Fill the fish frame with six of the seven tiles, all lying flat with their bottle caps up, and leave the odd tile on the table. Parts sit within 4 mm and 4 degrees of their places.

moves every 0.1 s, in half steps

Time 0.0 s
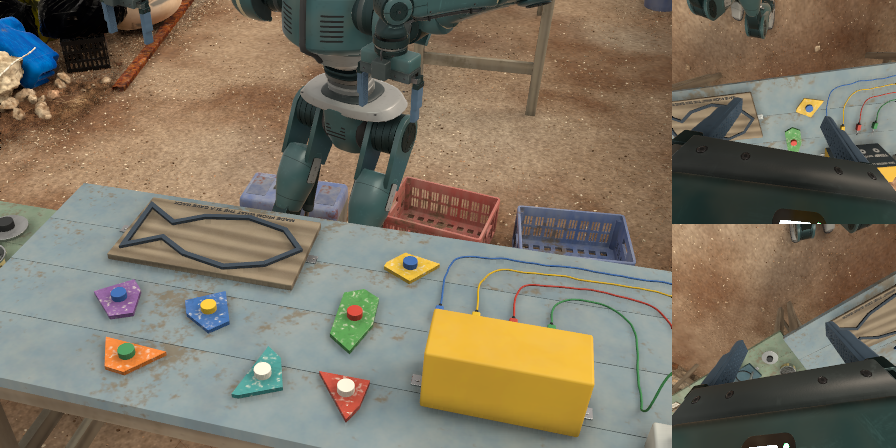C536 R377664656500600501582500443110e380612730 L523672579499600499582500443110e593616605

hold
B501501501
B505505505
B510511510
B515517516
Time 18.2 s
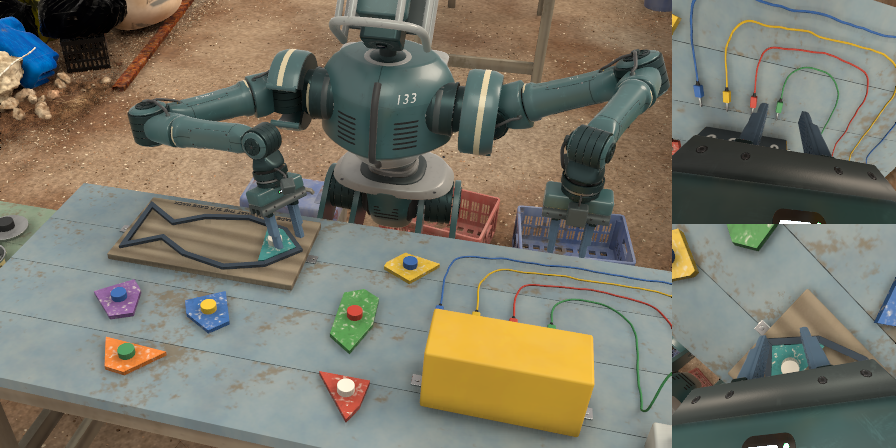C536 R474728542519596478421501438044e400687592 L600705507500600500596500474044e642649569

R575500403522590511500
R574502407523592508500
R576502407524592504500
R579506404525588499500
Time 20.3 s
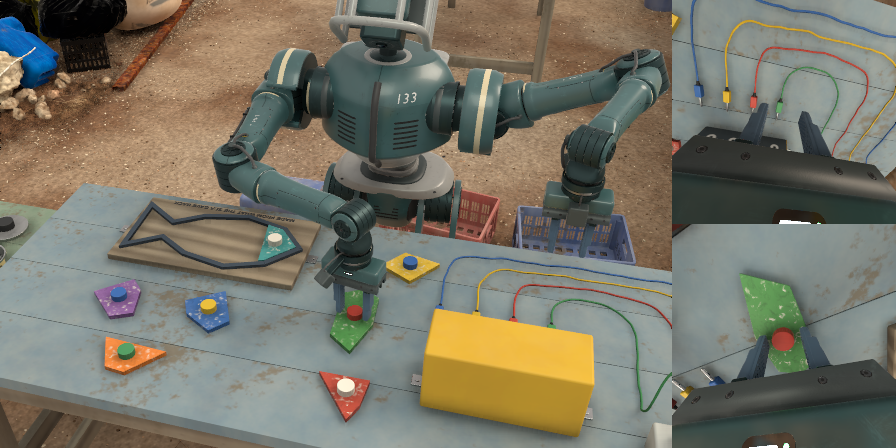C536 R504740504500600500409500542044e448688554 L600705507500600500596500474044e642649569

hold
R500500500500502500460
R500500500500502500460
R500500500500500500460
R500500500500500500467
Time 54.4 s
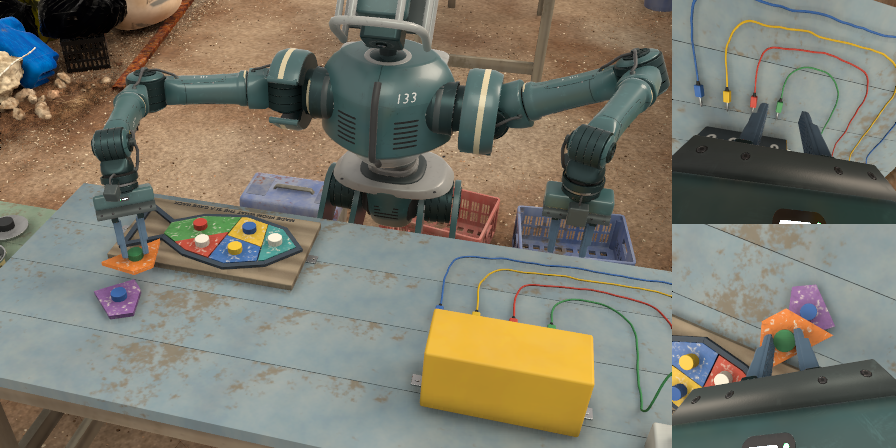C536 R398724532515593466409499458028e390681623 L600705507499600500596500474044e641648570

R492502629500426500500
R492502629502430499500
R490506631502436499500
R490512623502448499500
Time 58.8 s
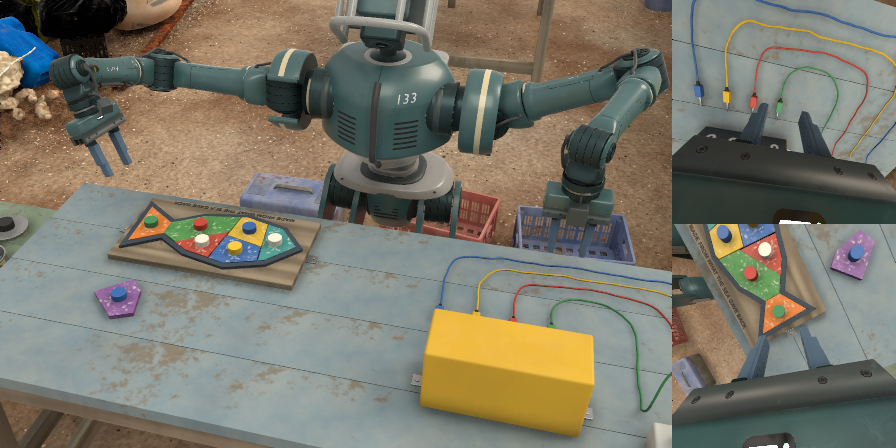C536 R382704576533593482451500413044e393682649 L600705507500600500596500474044e641648570

R498498501
hold
hold
hold
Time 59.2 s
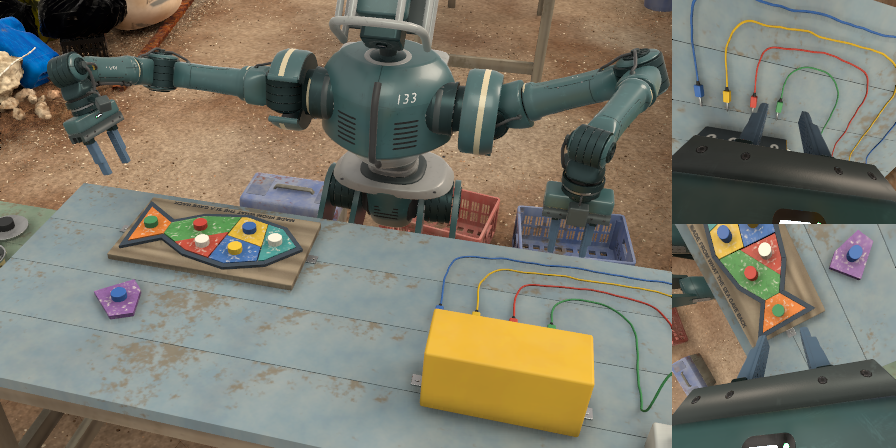C536 R382703576533593482452500413044e393682649 L600705507500600500596500474044e641648570

hold
hold
hold
hold
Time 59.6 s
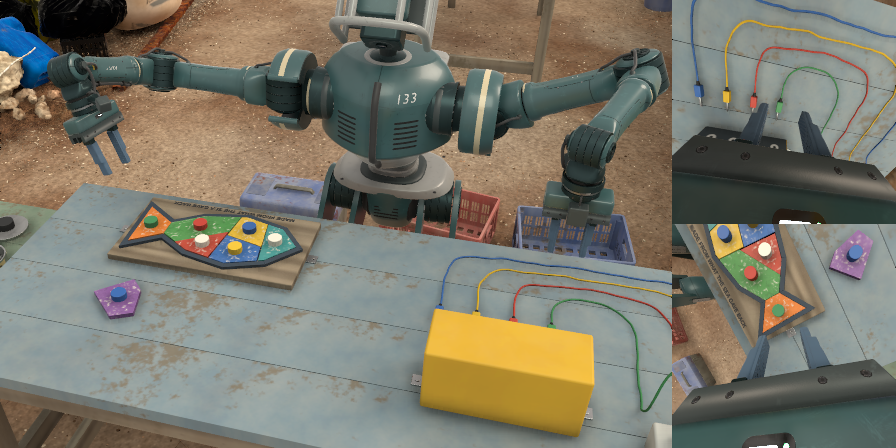C536 R382703576533593482452500413044e393682649 L600705507500600500596500474044e641648570

done
